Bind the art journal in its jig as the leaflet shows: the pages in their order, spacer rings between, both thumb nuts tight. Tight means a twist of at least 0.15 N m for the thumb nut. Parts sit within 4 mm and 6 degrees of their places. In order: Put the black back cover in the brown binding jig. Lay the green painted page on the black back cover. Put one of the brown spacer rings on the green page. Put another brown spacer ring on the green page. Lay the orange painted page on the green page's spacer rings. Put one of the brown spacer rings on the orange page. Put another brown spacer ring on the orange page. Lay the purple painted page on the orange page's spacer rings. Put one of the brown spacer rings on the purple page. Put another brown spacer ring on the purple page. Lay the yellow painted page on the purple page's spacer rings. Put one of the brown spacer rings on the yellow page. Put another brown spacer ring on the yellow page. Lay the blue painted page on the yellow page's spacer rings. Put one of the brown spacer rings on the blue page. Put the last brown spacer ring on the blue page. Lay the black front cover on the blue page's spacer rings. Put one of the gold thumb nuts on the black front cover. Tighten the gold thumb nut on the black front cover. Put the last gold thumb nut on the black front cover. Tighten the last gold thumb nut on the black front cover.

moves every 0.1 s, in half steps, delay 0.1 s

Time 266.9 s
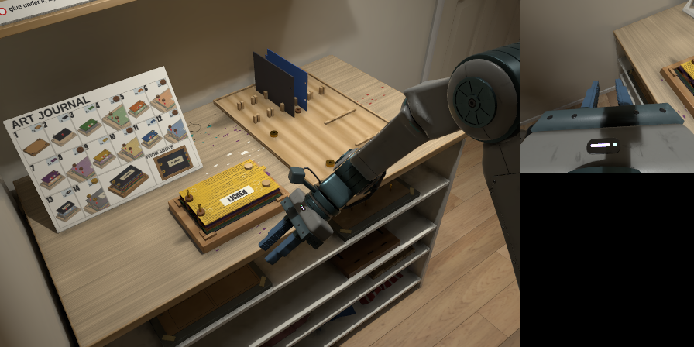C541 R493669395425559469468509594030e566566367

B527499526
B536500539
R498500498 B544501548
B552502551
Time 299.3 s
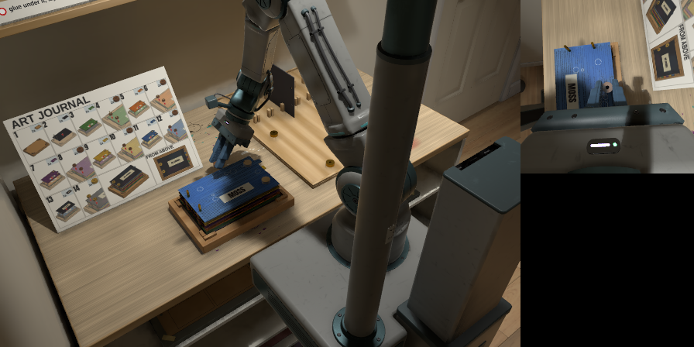C541 R461682478452582469445500584018e506561449

R451496437499488504500
R468496458498492502500
R483498477498494500500
R494500491
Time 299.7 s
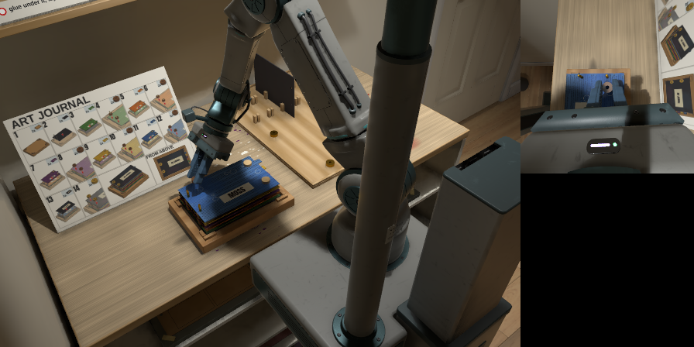C541 R449681463454581463437500578018e503560444

hold
hold
R500498500
hold
hold
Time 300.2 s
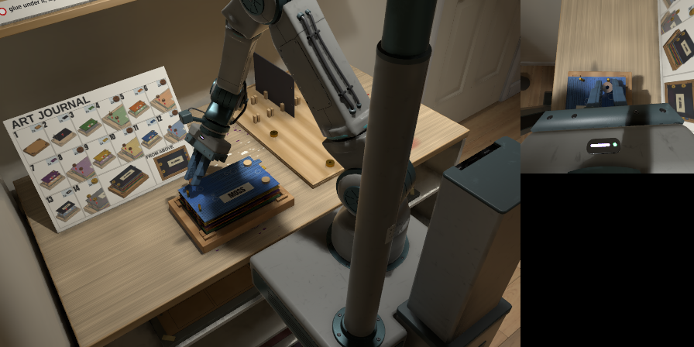C541 R448681462455580461435500576018e502561444

hold
R495502497
R490504492
R483508489
R481510488
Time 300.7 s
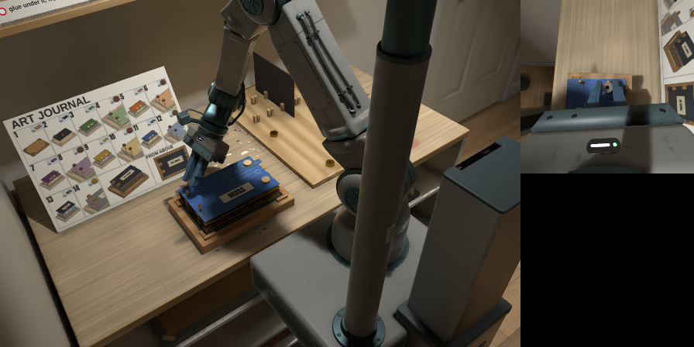C541 R446681460455580461435500576018e502561444

R488514492
R495514497
R500514498
R500514500
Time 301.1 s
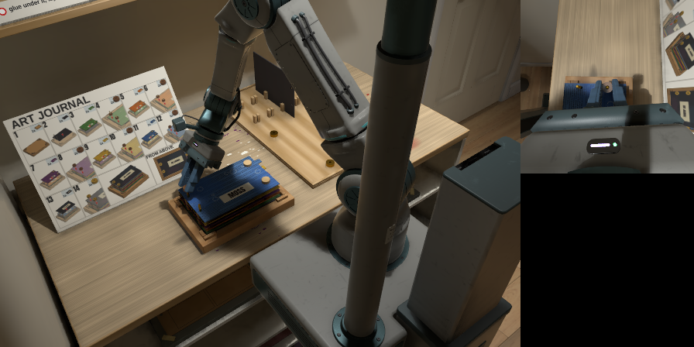C541 R444684459455580461435500576018e499562444

R502516500
R502516500
R500514500
R498508502
